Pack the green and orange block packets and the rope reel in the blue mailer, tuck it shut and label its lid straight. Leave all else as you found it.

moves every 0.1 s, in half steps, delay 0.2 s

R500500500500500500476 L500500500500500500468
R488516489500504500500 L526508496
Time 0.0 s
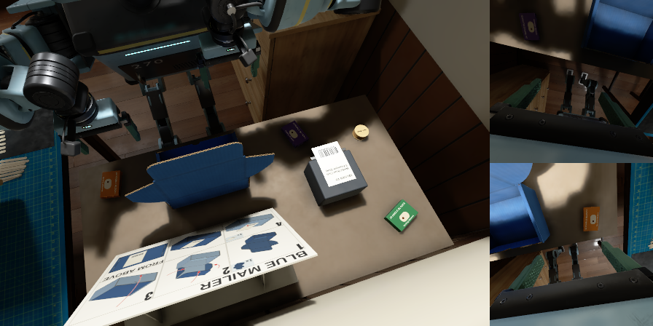C566 R421646326499600500404499471110e345603324 L491635366500600500405500470110e560597395

R468540475500510500500 L567520492
R457556466500514500500 L594528490
R455558463499516498500 L599530489
R455558463499516498500 L599530489
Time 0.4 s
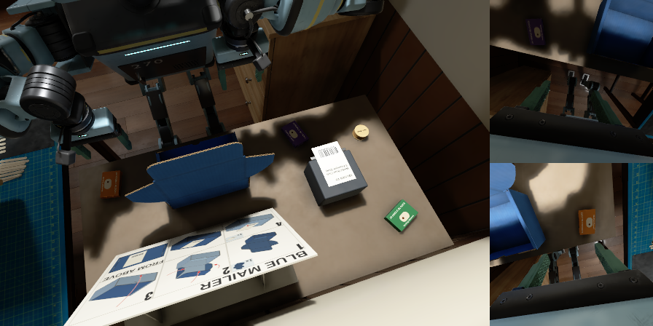C566 R416653321499600500403499477086e339608325 L503639364500600500405500470078e567604402

R455558463500516500500e458530515 L597530490e532540565
R467542473500512500500 L597530490e525532563
R485516489 L599530489
R497504497 L599530489
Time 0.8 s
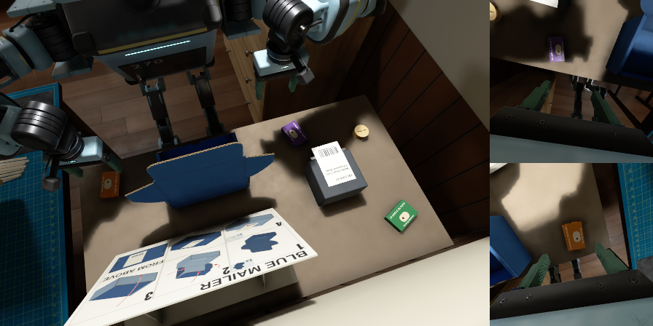C566 R406665314500600500401500488086e330615328 L525645362499600500405499470078e575613416

R502500499 L599530489500502500500
L599530489
L599530489
L597530487
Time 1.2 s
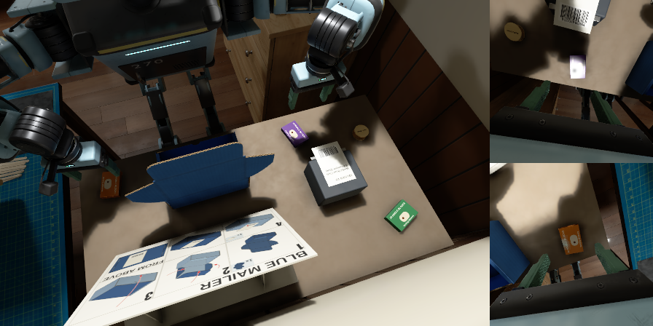C566 R406665314500600500401500488086e330615328 L547652360499600500404499471078e578621426

L597530487
L597530487
L597530487e499504508
L599530489
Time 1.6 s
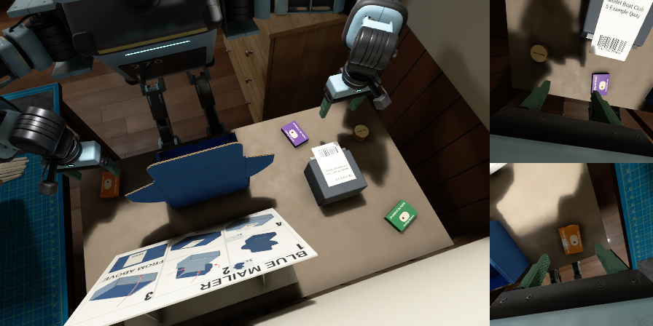C566 R406665314500600500401500488086e330615328 L568659358499600500404499471078e578624430

L597528487
L572522491
L532510494
hold
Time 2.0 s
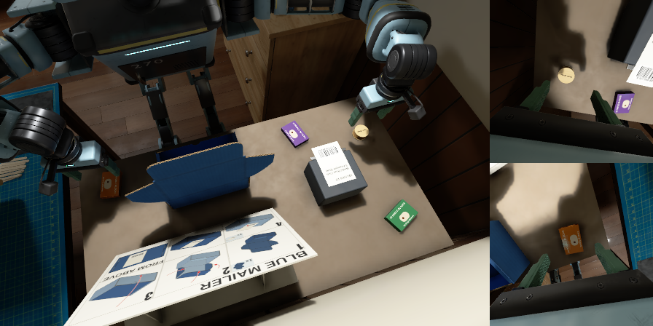C566 R406665314500600500401500488086e330615328 L588665356499600501404499471078e578625430

L497498497
hold
L503528500
L507572502
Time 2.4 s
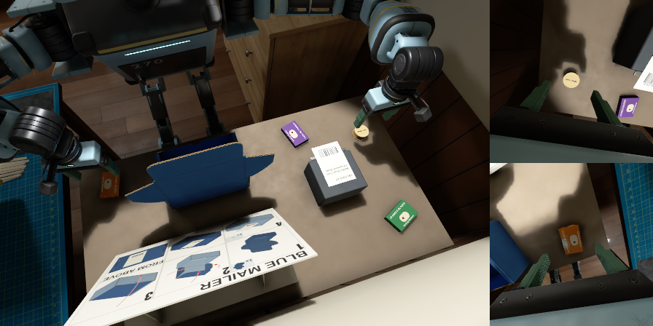C566 R406665314500600500401500488086e330615328 L588665355500600500404500471078e578625429

L508590503
L503574503
L500544500
L500518500
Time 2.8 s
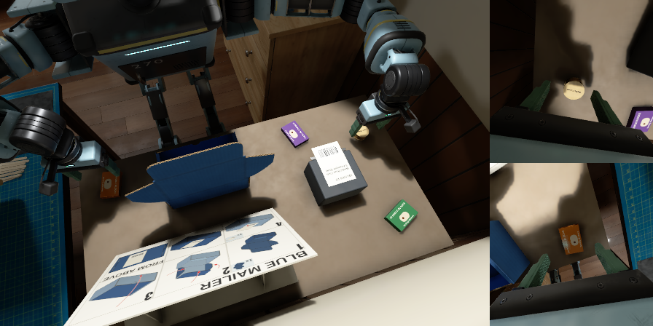C566 R406665314500600500401500488086e330615328 L590681356500600500404500471078e579630431

hold
L500500500500500500460
L500500500500500500460
L500500500500500500463
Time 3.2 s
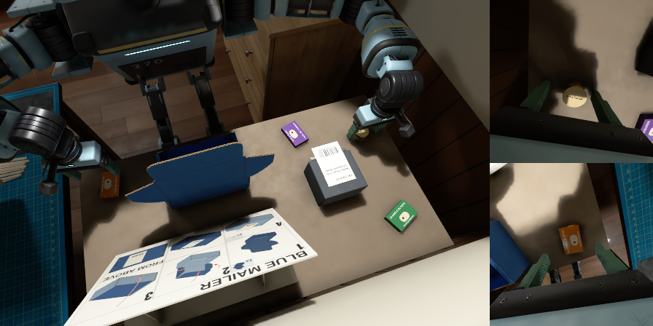C566 R406665314500600500401500488086e330615328 L590683356500600500404500471073e579630432

hold
hold
hold
hold
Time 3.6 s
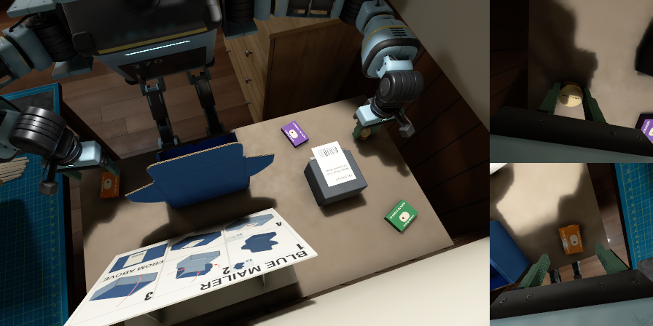C566 R406665314500600500401500488086e330615328 L590683356500600500404500471041e579630432

L499500498500500500494
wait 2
L497494500
L478470496
L454446487e501482489
L426450479e499480480
L407466475e498486470
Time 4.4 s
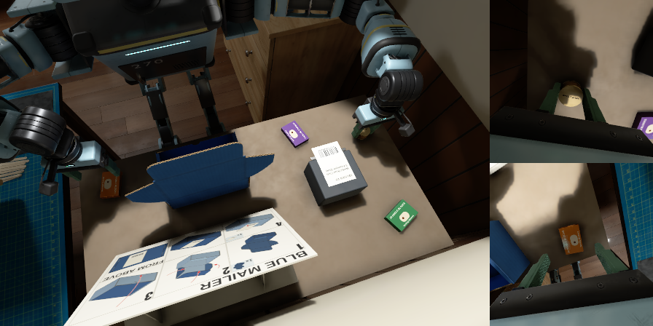C566 R406665314500600500401500488086e330615328 L586679355500600500404500471041e579628430

L400474473e497490466
L400476473e495490457
L400476473e491488450
L399476471e489486444
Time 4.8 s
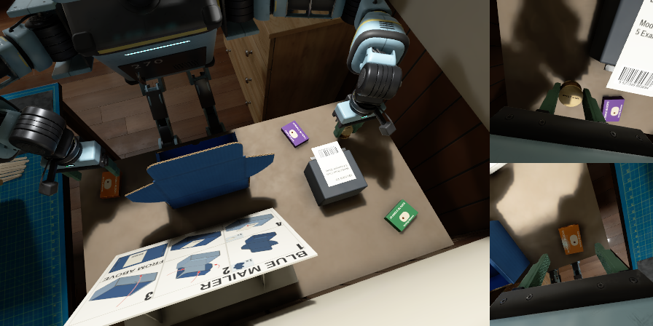C566 R406665314500600500401500488086e330615328 L566671349500600500404500471041e578626423

L400476473e484478442
L403476473e482480439
L400476473500500500500e478482435
L400476473e472480431
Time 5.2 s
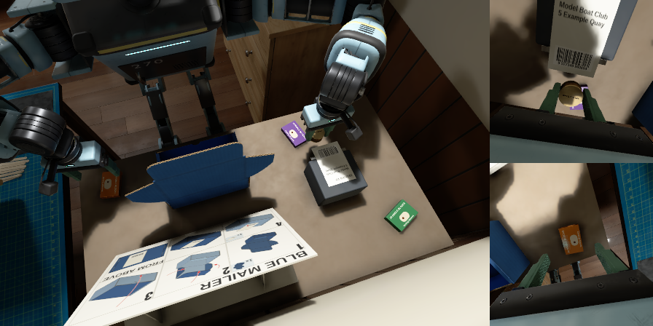C566 R406665314500600500401500488086e330615328 L544666343500600500404500471041e575622410

L401474471
L401476471
L401478471
L400482470e449476428
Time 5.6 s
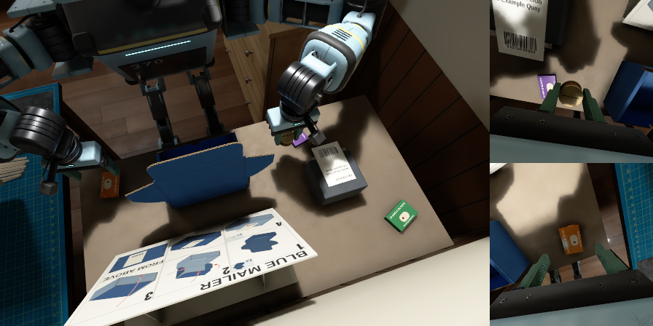C566 R406665314500600500401500488086e330615328 L522660337500600500404500471041e567617395

L399492468e444482429
L401504464e440490430
L402514463e433494431
L409518462
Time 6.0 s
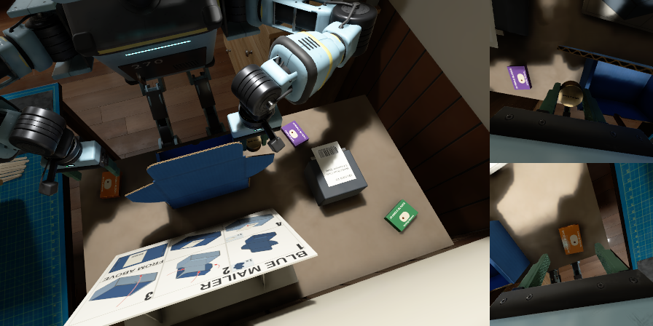C566 R406665314500600500401500488086e330615328 L500657330500600500404500471041e555614379

L444512477
hold
hold
hold
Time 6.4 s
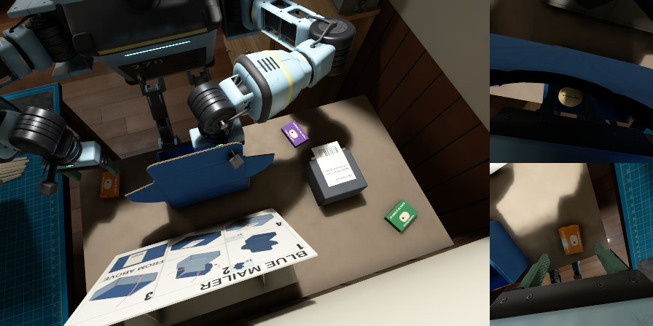C566 R406665314500600500401500488086e330615328 L485660324500600500404500471041e545614370

hold
hold
L502538496500502500500
L505576493
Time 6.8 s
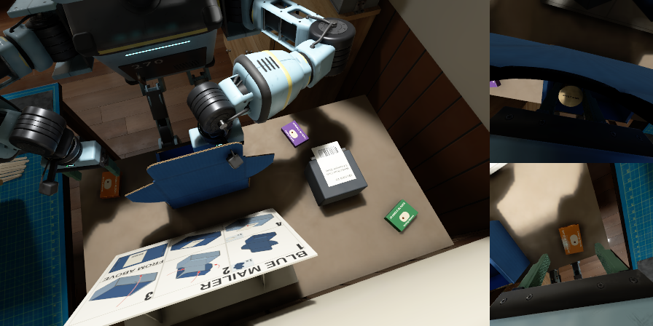C566 R406665314500600500401500488086e330615328 L485660324500600500404500471041e546614370

L505590496
L503578497e502534496
L500558500
L500536500500500500512
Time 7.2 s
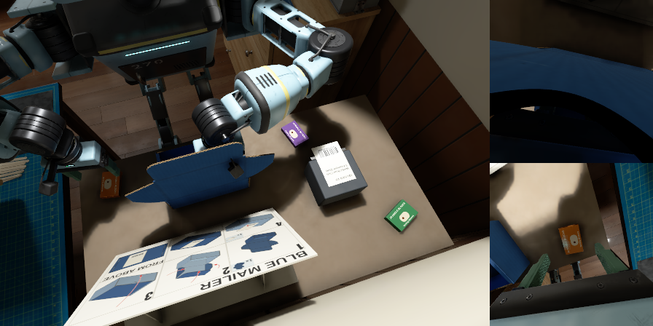C566 R406665314500600500401500488086e330615328 L486675323500600500404500471041e547622369

L500518500
hold
L500500500
hold
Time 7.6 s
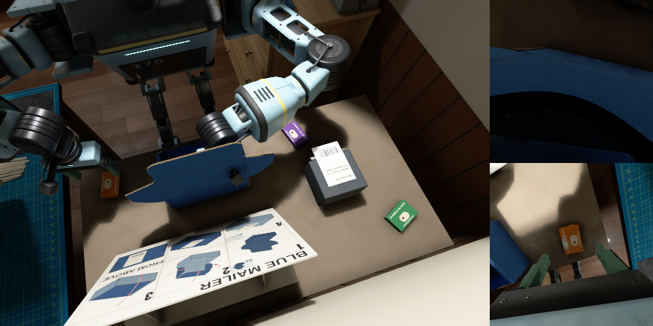C566 R406665314500600500401500488086e330615328 L486682323500600500404500471053e547625369

hold
R500546500 L500454500
R499590498 L500408500
R497592500 L503390503e497440508
R500566500500500500460 L509400513499500498540
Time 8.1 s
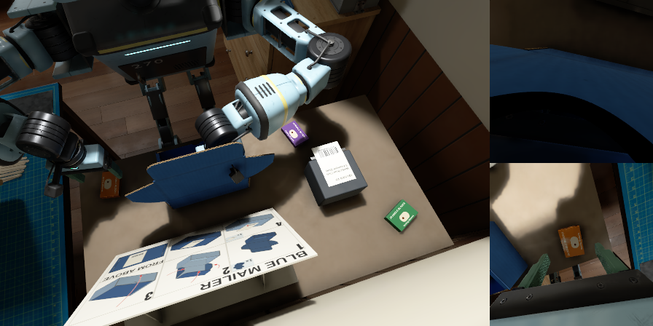C566 R406675314500600500401500488086e330620327 L486672323500600500404500471053e547620370

R500534500 L528420539496496498540
L549442563495492497540
L566456570493488495537
L575464562492488494500
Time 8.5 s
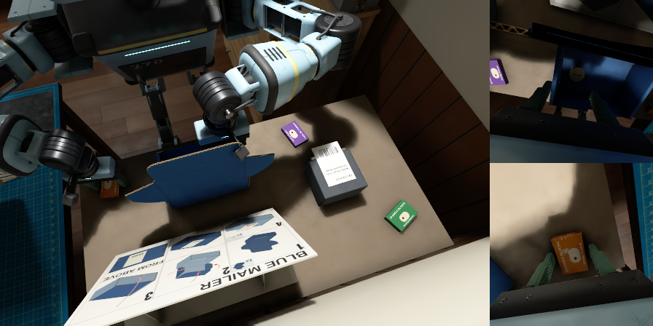C566 R406684314500600500401500488050e330624327 L492655331501600497405501469087e552611377

R500500500 L588478535492488494500e556496574
L600492503490488495500e549506569
R502500499500500500497 L602506478492490497500e535518549
L601514461493490495500e526522536
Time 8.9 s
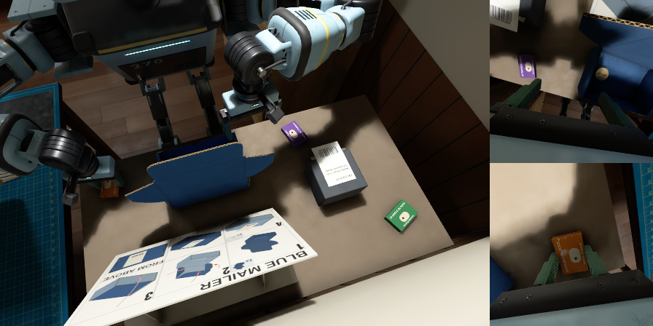C566 R406684314500600500401500488049e330624327 L511649339506599490408502460110e564610393

L597518453493490495500e519518528
L596518452492490494500
L599518452492490494500
L597518453492490494500
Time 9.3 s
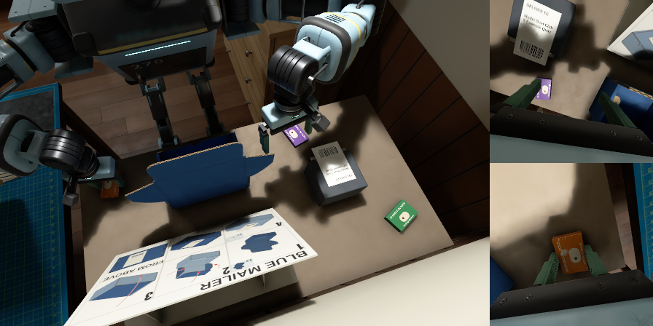C566 R406684313500600500401500488049e330624327 L532653330510598486412502453110e569615399

L599518452490490495500
L597518453490490495500
L597518453490490495500e500506497
L599518452490490495500
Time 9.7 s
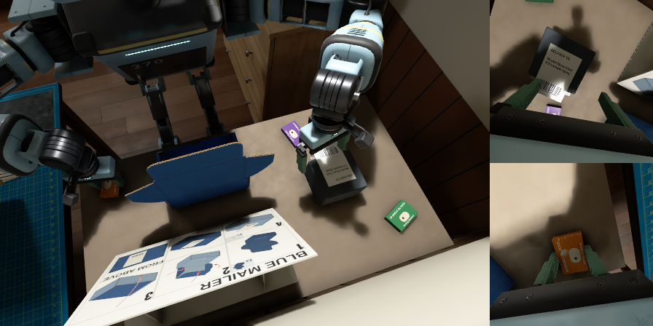C566 R406684314500600500401500488049e330624327 L554657320514597481416502446110e571618401

L597516450490490495500
L594516450492490494500
L594516450492490494500
L596516452490490495500
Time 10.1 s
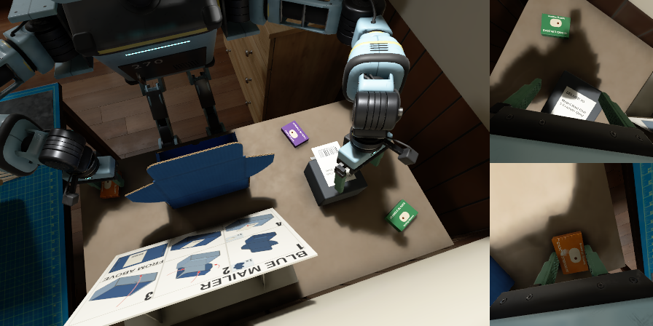C566 R406684314500600500401500488049e330624327 L575661310519595477420502440110e569620398

L594516453490492495500
L587514454490492495500e472500453
L555510469495494497500e476496466
L518500487e490498485
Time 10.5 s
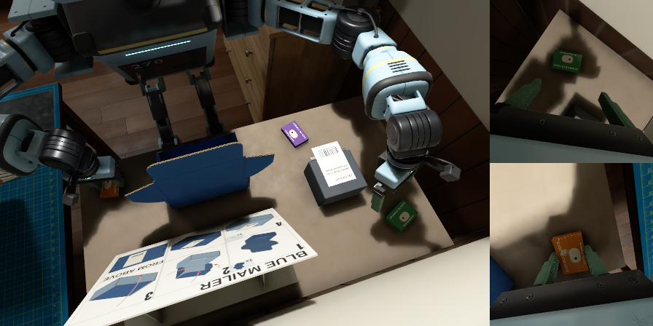C566 R406684314500600500401500488049e330624327 L596664300524593473424500435110e565622389

Le499502498
Re500492500 L499498498
hold
hold
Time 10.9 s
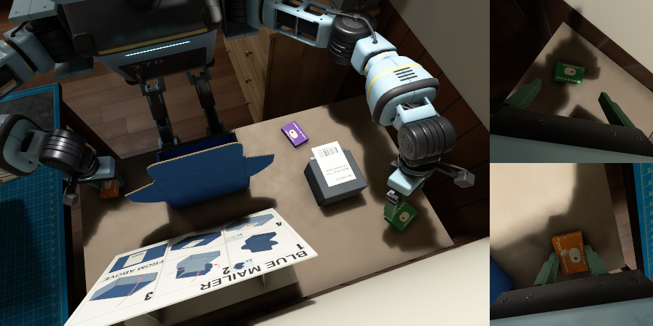C566 R406684314500600500401500488049e330623327 L598664299525593472425500434110e563622387

hold
hold
R518464503500498500500
R539430506500496500500
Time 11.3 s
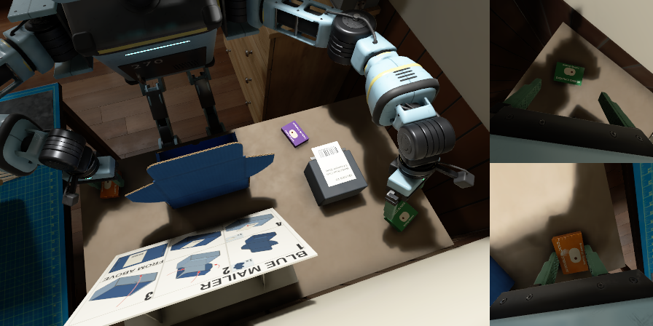C566 R406684313500600500401500488049e330623327 L598665298525593472425500434110e563622387

R565424508500494500500
R580436510500492500500e575462470
R587442512500490500500e584460472
R587446512500490500500e590460478
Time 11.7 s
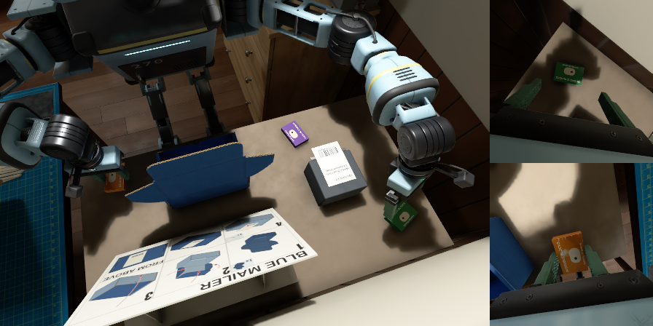C566 R419669315500600500401500483049e342616322 L598664298525593472425500434110e563622387

R591450511500490500500e591464483
R594458508500490500500
R597478506500492500500
R603498503500494500500
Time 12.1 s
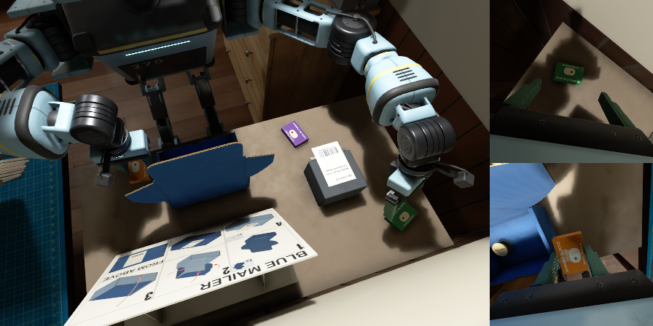C566 R439658317499600500403499476049e362608318 L598664298525593472425500434110e563622387

R602514502500494497500
R596520501500494497500e592506503
R558514500
hold
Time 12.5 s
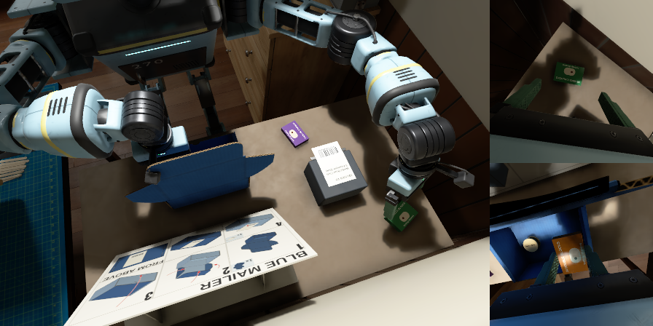C566 R460660318500600500404500472049e383609317 L598665298525593472425500434110e563622387

R499502498
hold
R500508500
R501538502
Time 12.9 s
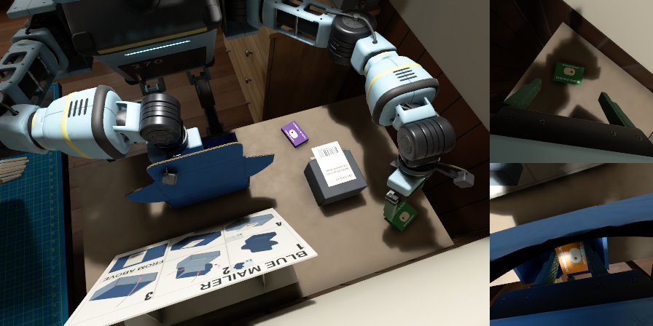C566 R463661318500600500404500471049e386609317 L598664298525593472425500434110e563622387

R503572503500498500500
R503586503
R501578502
R501558502
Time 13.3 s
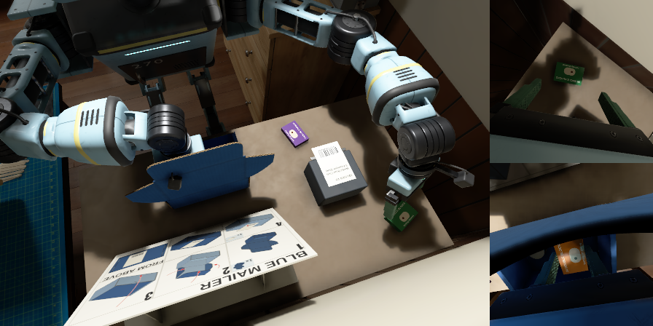C566 R463674318500600500404500470049e386615316 L598665298525593472425500434110e563622387

R500536500500500500512
R500518500
hold
hold
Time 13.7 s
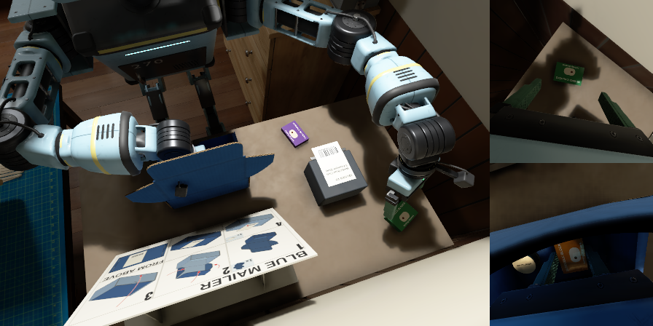C566 R463683318500600500405500470061e386620315 L598664298525593472425500434110e563622387

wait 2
R500458500e500470506 L509532498e499500498
R500414500 L519562494e496532493
R500396500 L520566493
R492408499 L518558493
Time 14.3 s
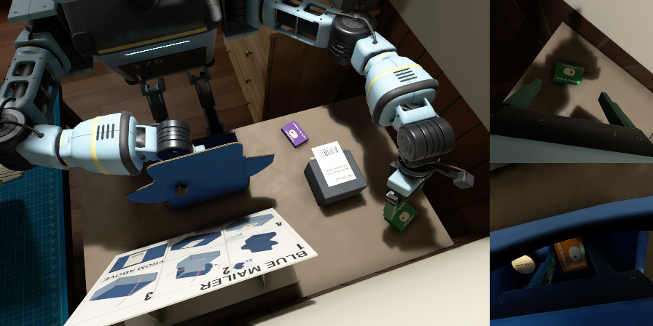C566 R463676318500600500404500470061e386615316 L600669298525593472425500434110e563624386

R461430491 L514544488
R427462483 L509538489500500500461
R408482476e411490500 L503520492
R403490476 L500506497
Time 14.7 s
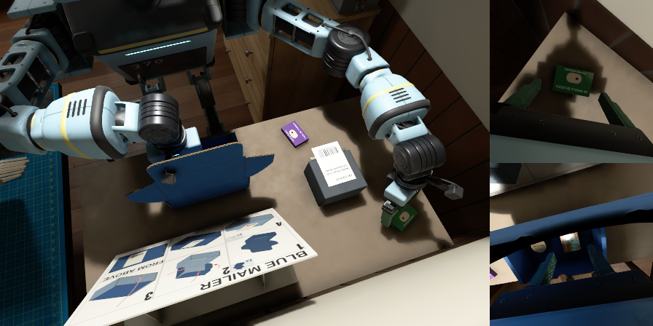C566 R458659317500600500404500470061e378609316 L604681296525593472425500434108e560631382

R402494479
R404494477498500501500
R403494476
R403494476e413504525
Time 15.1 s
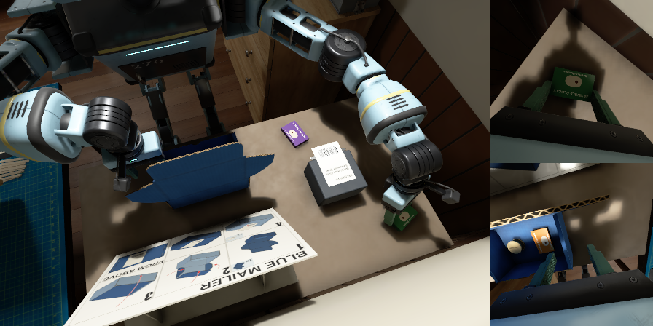C566 R437657312501600500404501471061e357609318 L604683296525593472425500434074e560631381

R404494477
R411494479
R444498487
hold
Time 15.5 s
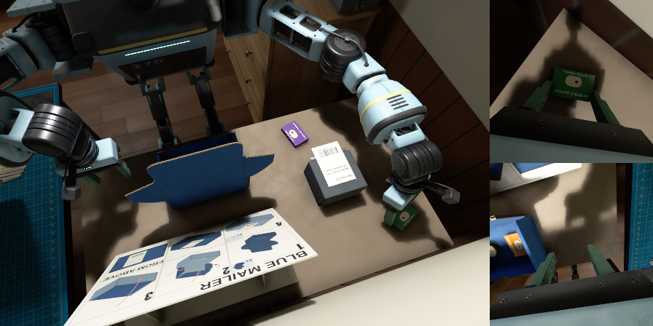C566 R416656307500600500404500470061e339611324 L604682296525593472425500434073e560631381

hold
hold
L484460509
L467420520500504500500
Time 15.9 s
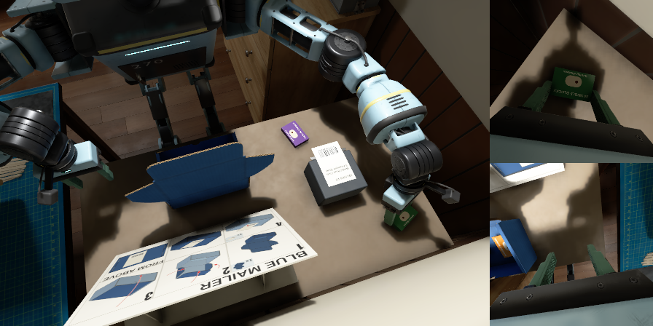C566 R411655306500600500404500470061e337612325 L604683296525593472425500434073e560631381

L449408533499506498500e539456561
L436422539500508500500e535458562
L430428542501508502500
L429426540501508502500
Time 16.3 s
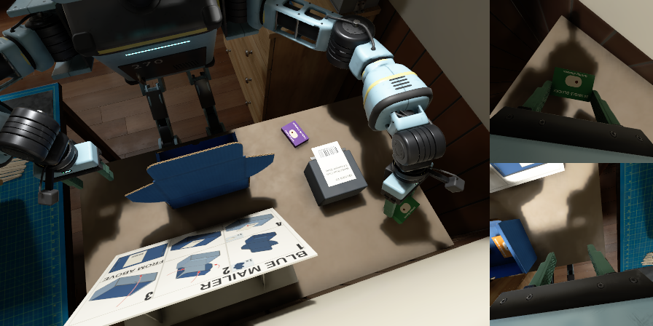C566 R411656306500600500404500471061e337612325 L595667301525592471423500436073e567623393

L427426541501510502500
L429424543501510502500
L429426543500508500500
L427426541500508500500
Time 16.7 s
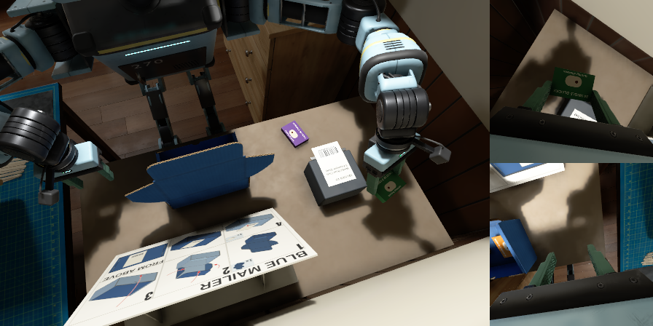C566 R411655306500600500404500471061e337612325 L580651309522593469419500442073e571617402

L429426540501510502500e498466513
L429426540501510502500e496464514
L427424541501508502500
L427426541501508502500
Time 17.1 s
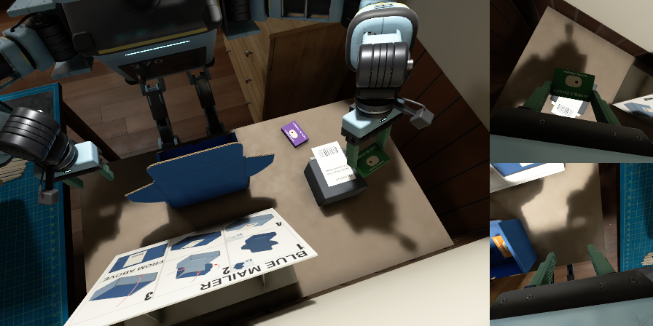C566 R411655306500600500404500471061e337612325 L564635318520592468415500447073e571610406

L426428540503508500500
L422432538502510499500
L412448533500510500500
L402472524501510502500e480468483
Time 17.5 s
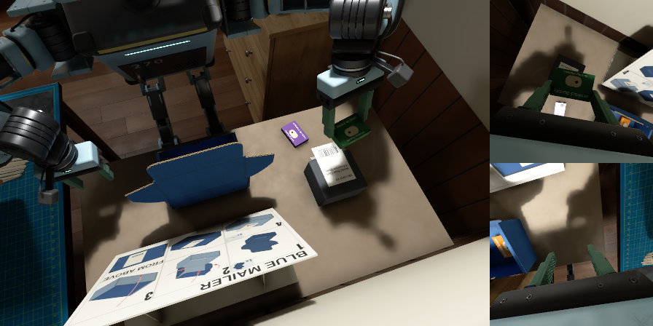C566 R411655306500600500404500471061e337612325 L548619327518593467412501453073e568603406

L400506510501508502500e479480473
L401536495500506500500e480492464
L406556486501506502500e479502457
L409562483501506502500e475504453
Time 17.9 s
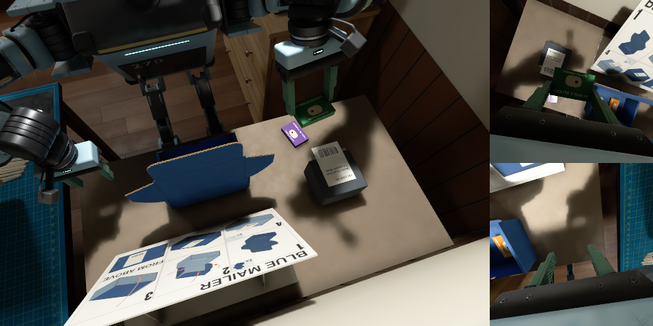C566 R411655306500600500404500471061e337612325 L527616331516593466409500459073e564599400

L412564484500506500500e473506450
L412564484500506500500e467506447
L411564482e463506445
L411562482498504501500
